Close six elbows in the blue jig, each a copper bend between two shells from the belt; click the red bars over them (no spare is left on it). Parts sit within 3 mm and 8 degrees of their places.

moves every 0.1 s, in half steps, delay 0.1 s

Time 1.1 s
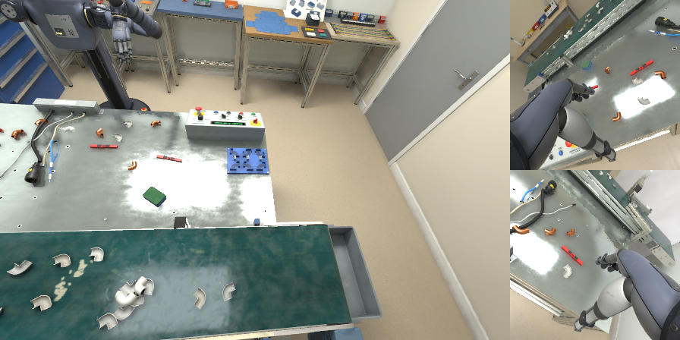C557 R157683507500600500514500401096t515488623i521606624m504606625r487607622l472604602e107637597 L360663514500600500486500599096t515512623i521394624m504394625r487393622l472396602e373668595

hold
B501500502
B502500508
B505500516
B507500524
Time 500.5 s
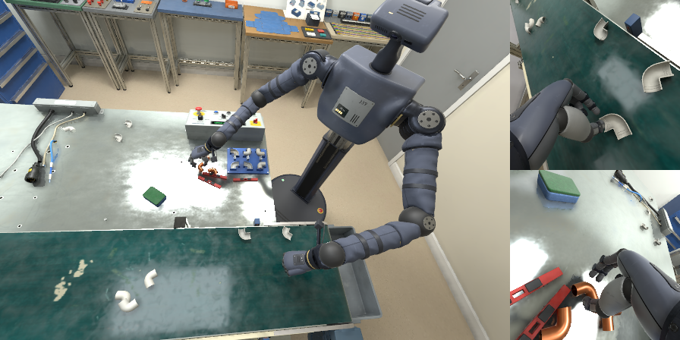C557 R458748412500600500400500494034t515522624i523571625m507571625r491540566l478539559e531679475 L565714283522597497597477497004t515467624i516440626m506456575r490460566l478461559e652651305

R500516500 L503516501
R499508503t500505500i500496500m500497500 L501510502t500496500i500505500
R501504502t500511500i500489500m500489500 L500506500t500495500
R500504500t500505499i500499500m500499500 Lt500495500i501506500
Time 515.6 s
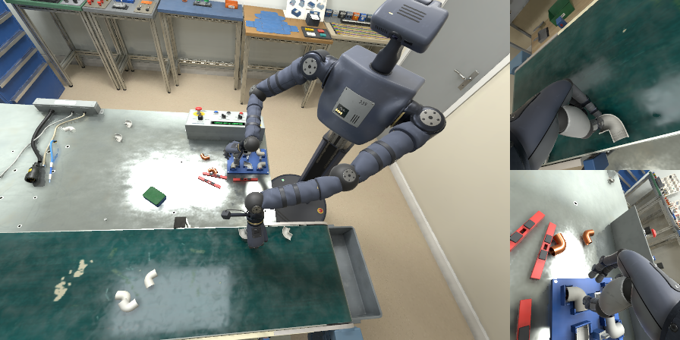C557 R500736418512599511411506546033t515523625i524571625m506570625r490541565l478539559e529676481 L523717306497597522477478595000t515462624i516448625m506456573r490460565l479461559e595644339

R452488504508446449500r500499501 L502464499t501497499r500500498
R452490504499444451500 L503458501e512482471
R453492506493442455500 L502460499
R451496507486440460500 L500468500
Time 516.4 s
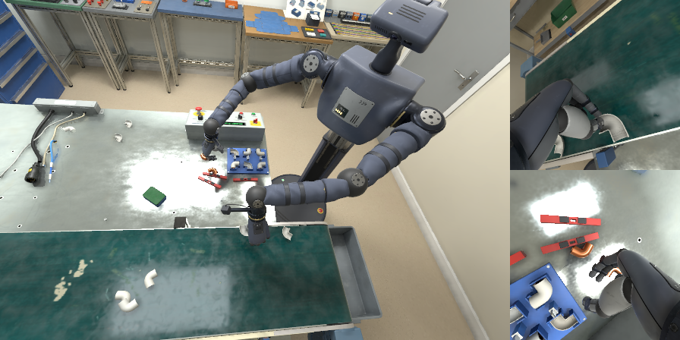C557 R480733421548581533429558459035t515522625i524571625m506571626r491540566l478539559e516661481 L523706306497597522477478595000t515461624i516448625m506456571r490459563l479461557e598640332

R459512510459438499500
R461516509456440509500
R464518512455444518500
R465520514457448526500
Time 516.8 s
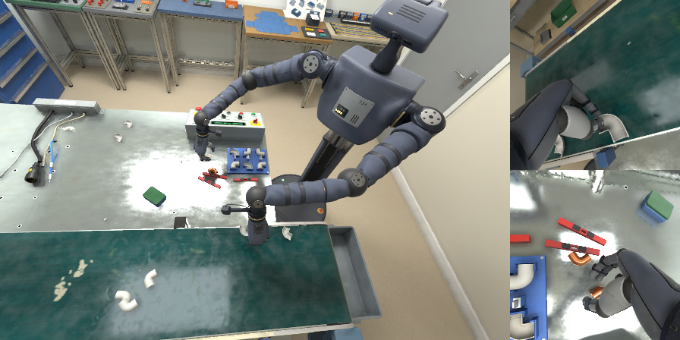C557 R470736422532591525459537417035t515522625i524571625m506571626r491540566l478539559e516660484 L523706306497597522477478595000t515461624i516448625m506456571r490459563l479461557e598640332

R468520513461456533500
R476518510466466533500
R484514509477476524500
R491510506487486516500
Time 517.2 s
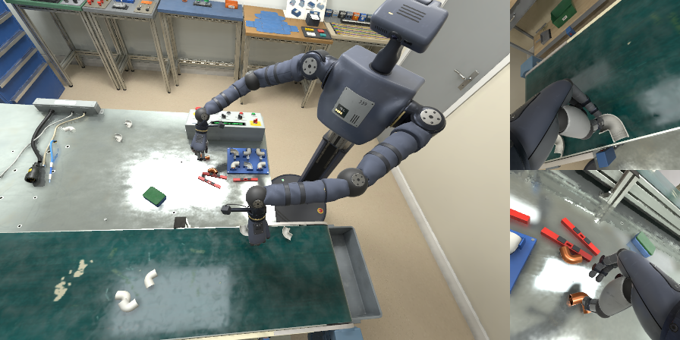C557 R463740424505600504482505402035t515522625i524571625m506571626r491540566l478539559e521663489 L523706306497597522477478595000t515461624i516448625m506456571r490459563l479461557e598640332

R496504501493494509500
hold
L500500500
hold
hold
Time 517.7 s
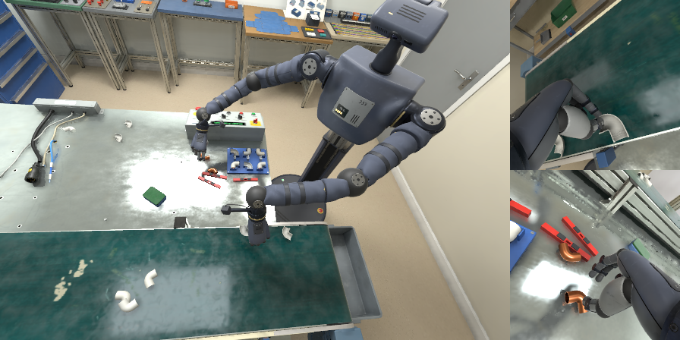C557 R462741424500600500486500401035t515522625i524571625m506571626r491540566l478539559e523665490 L523706306497597522477478595000t515461624i516448625m506456571r490459563l479461557e598640332

R500502506502510499500
R501504513502522499500
R502504516499528498500
R504508516499526498500
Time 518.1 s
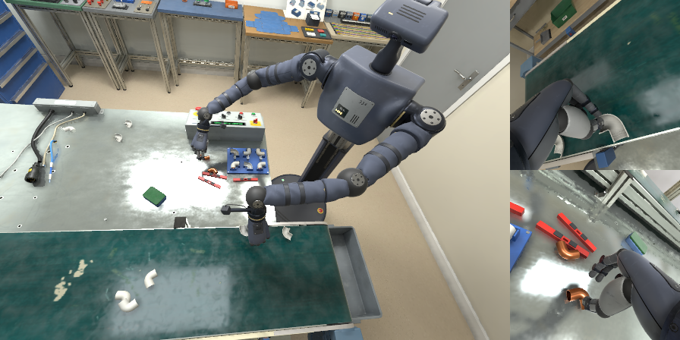C557 R462742426500600501475501403035t515522625i524571625m506571626r491540566l478539559e524664492 L523706306497597522477478595000t515461624i516448625m506456571r490459563l479461557e598640332

R504524509500516500500
R501538504
R500536500
R499524498
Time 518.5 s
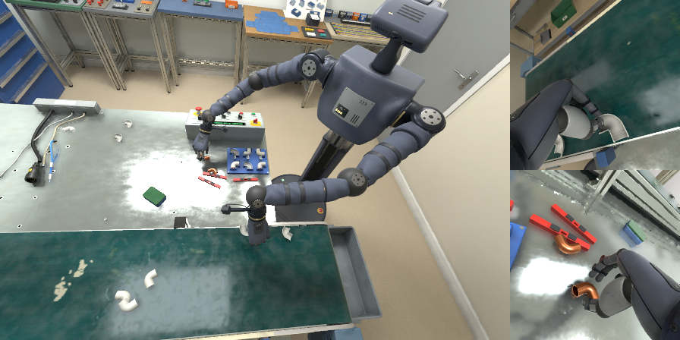C557 R462748428501600500466500406035t515522625i524571625m506571626r491540566l478539559e526666493 L523706306497597522477478595000t515461624i516448625m506456571r490459563l479461557e598640332

R502514499
R501508502t500505500i500496500m500495500
R500504500t500509500i500491500m500492500
R500504500t500506499i500497499m500497499r500500499
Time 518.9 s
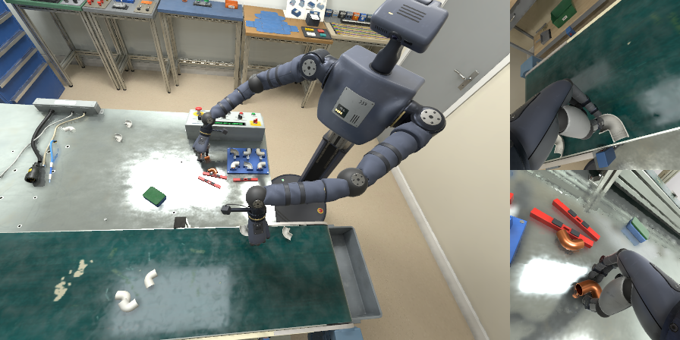C557 R462751428501600500466500406029t515525625i524569626m506568626r491540566l478539559e527668491 L523706306497597522477478595000t515461624i516448625m506456571r490459563l479461557e598640332

R500502500t500502500i500497500m500497500
Rt500504500i500495500m500495500
Rt500503500i500496500m500495500
Rt500500499i500499500m500499500
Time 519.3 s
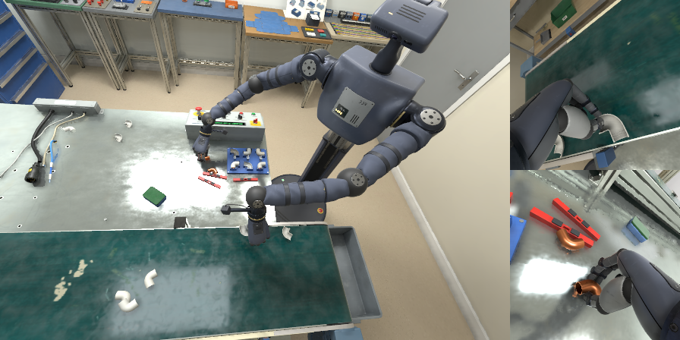C557 R462751428501600500466500406018t515530625i524563626m506563626r491540566l478539559e527668491 L523706306497597522477478595000t515461624i516448625m506456571r490459563l479461557e598640332

Rt500505498i500499499m500499498
R502496499r500500497l501500497
R504478499500494500500i499498499m500498499
R506460500500486500500r500500497
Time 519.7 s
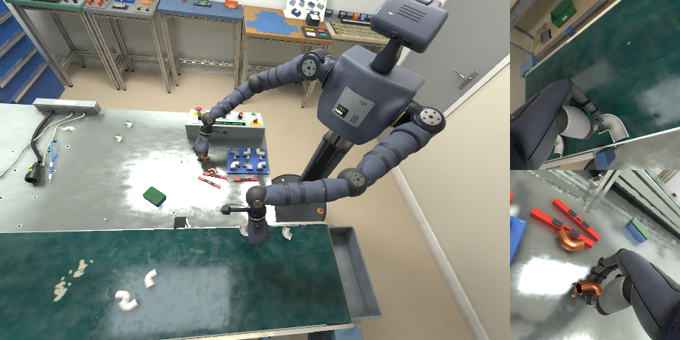C557 R462750428501600500466500406017t515531624i524563625m506563625r491540564l479539557e527668491 L523706306497597522477478595000t515461624i516448625m506456571r490459563l479461557e598640332

R518452497500464500500r500500497l500500498
R535454495500440500500
R545458493500430500500i500498500r499501498l500501498
R550466491499428498500e482482492
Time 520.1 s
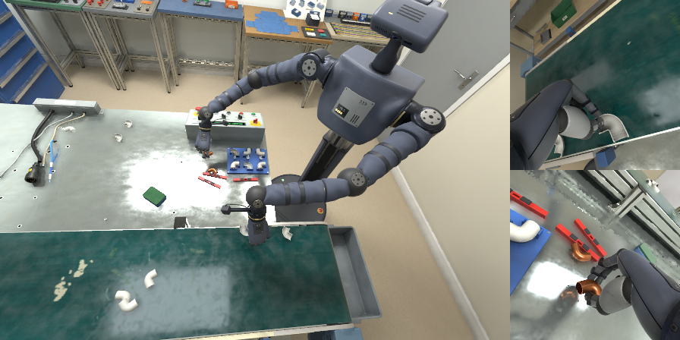C557 R468740427500600501499501400017t515531624i523563625m506563625r491540561l479539555e525664494 L523706306497597522477478595000t515461624i516448625m506456571r490459563l479461557e598640332

R553474492499428498500
R557480492499430498500r500501499 Lt500498499l500500499
R561486491499430498500
R559490491499428498500
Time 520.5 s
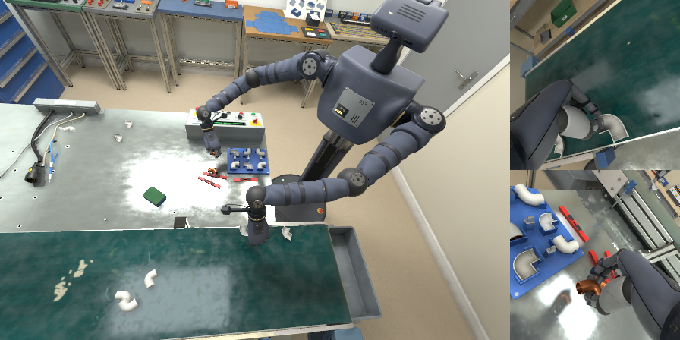C557 R480735425500600500550500414017t515531624i524563625m506563625r490541559l479540554e521661492 L523706306497597522477478595000t515462624i516448625m506456571r490459563l478461557e598640332

R561494491499428498500
R561496491501428497500
R561498491501428497500
R561500491500430500500
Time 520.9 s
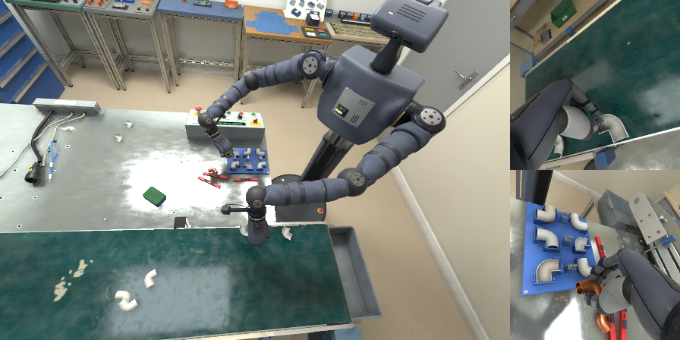C557 R493734424500600500588500453017t515531624i524563625m506563625r490541559l479540554e519662487 L523706306497597522477478595000t515462624i517448625m506456571r490459562l478461556e598640332

R561502491500430500500
R561502491501430497500
R560502489501430497500
R558504489500430500500
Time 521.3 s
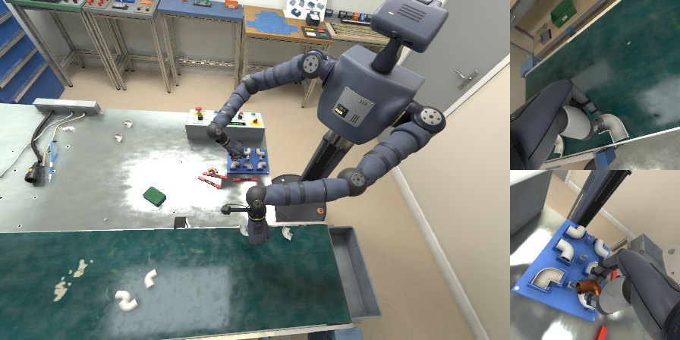C557 R506734422501600500600499506017t515531624i524563625m506563625r490541559l479540554e518664481 L523706306497597522477478595000t515462624i517448625m506456571r490459562l478461556e598640332

R559506491500430500500
R559508491499432498500e497508471
R553510492499438498500e490500470
R545510493500448500500e489498472
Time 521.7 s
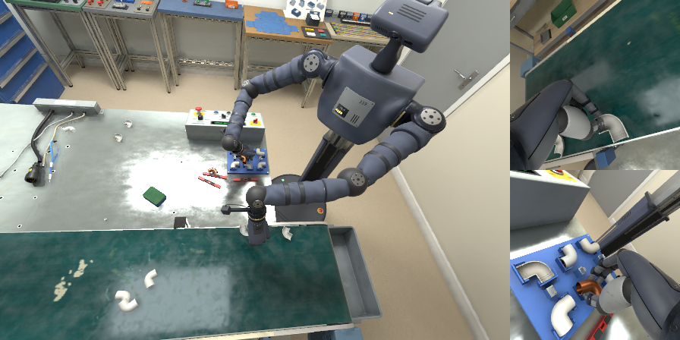C557 R519736420501600500583500556017t515531624i524563625m506563625r490541559l479540554e518667475 L523706306497597522477478595000t515462624i517448625m506456571r490459562l478461556e598640332

R531506496502462499500e492498480
R519504499502478499500e495498487
R510502498500490500500e498498494
hold
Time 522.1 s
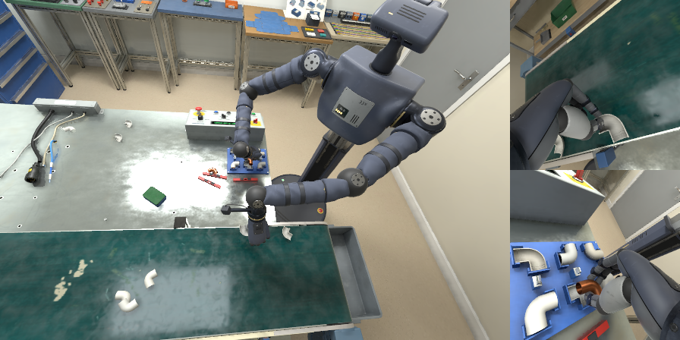C557 R525738419500600501566499575017t515531624i524563625m506563625r490541559l479540554e516666471 L523706306497597522477478595000t515462624i517448625m506456571r490459562l478461556e598640332

hold
hold
R498518501 L502498499507498506500t500497500i501504499m500500499
R498534501t501503500 L502496499512498513500r500499499
R501532502 L506492498522496521500t500496499m500500498l501499499e543506450
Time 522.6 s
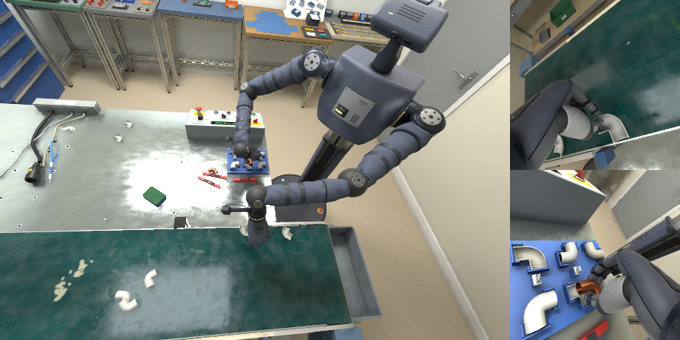C557 R525739419500600500566500575017t515531624i524563625m506563625r490541559l479540554e516666470 L523706306495597524477476594000t515462624i517448625m506456570r490459562l478461556e599640331

R502524499498500501500 L507488497530492531500t500495499i500504499r500500499e562512440
R502516499t500504499r500500501 L509484496538490541500e576524437
R500512500l500500501 L509484496544490545500
R500508500 L507484497545490549500
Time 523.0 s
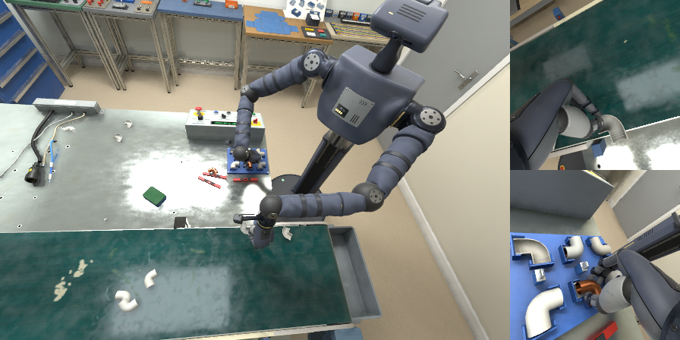C557 R525745419500600500566500575017t515530624i524562625m506563625r490541559l479540554e518668469 L524703306472586542480452585000t515461625i517448626m506456569r490459561l479460556e612644319

R500506500t500503499m500499500 L506486500544490549500
Rt500501500i500499500 L506486500544490549500
Rt500499500i500501500m500501500l500500499 L506486500544490549500
Rt500498500i500502500m500502500 L504488500544490551500
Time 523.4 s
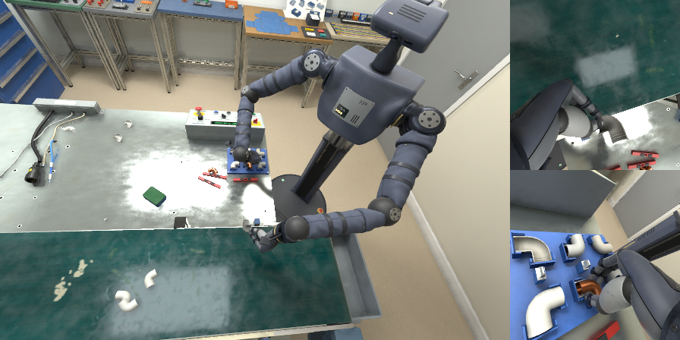C557 R525746419500600500566500575018t515530624i524563625m506563625r490541560l478540555e518669469 L524699307442552563498422563000t515461625i517448626m507456568r490459561l479460555e630654313

R500500500t500497500i500504500m500503500 L503488501542490550500
R500490500t500497500i500503500m500503500 L503490501536490546500
R498476501 L503494501531492539500
R498462501i500501500r500500501l500500502 L501496504522494528500
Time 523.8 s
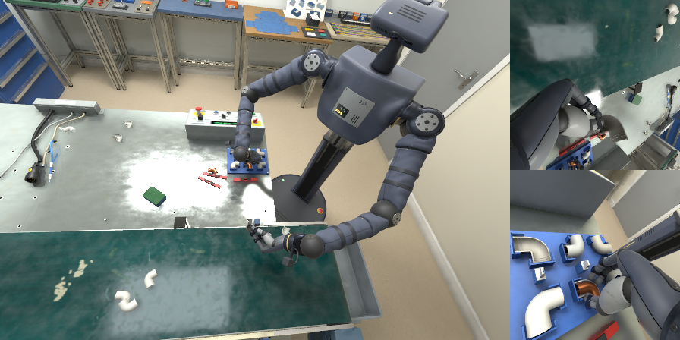C557 R525746419500600500566500575024t515528624i524566625m506566625r490541560l478540554e518669469 L524694307426507567526411538000t515461625i517448626m507456568r490459561l479460555e640667318

R500454500r500499503l501499504 L501496504514496518500e507516512
R500458500r500498503e483478507 L501498502
R501466497t500495500i500504500m500505500r500499503l501499503e481474501
R502480488502508499500t500492500i500507500m500508500r500500502l500500502e489486494
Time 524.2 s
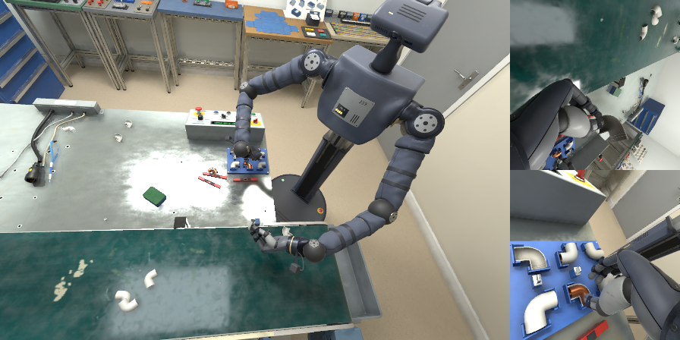C557 R525737419500600500566500575025t515527624i524567625m506567625r490540563l479539557e515665471 L524693307424488564538412529000t515461625i517448626m507456568r490459561l479460555e642671321

R504492477502518499500
R510496455502534499500m500503500r500500502l500500501
R512494435504552499500r500500501 Lt502495498r500500499l500500499
R512490418507564497500
